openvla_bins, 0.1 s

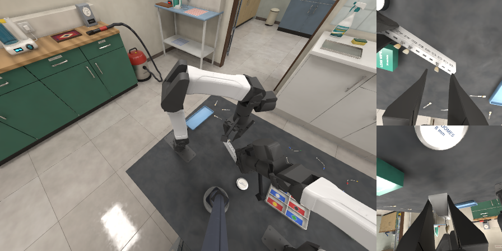R 236 170 567, -19 -5 98, -94 31 -17, 27. L 192 54 580, 10 58 81, -67 -56 48, 38. Camera 634, 0 -57 -82

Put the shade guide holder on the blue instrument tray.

127 125 130 128 132 134 57 131 123 131 123 120 121 129
